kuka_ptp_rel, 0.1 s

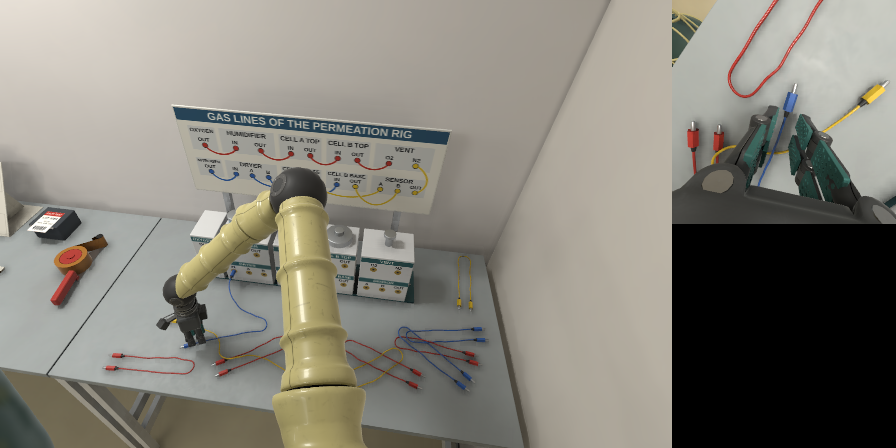R joints 105 14 40 100 -78 -40 -16, 695 -3 898, 1 5 -100, 100 0 1, 26. Torso joints 819. Camera -8 -194 1945, 69 -25 -68, -32 -95 3

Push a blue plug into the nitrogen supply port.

PTP_REL {A1 -0.52, A2 -0.31, A3 -0.40, A4 -0.32, A5 -0.39, A6 0.55, A7 0.27}
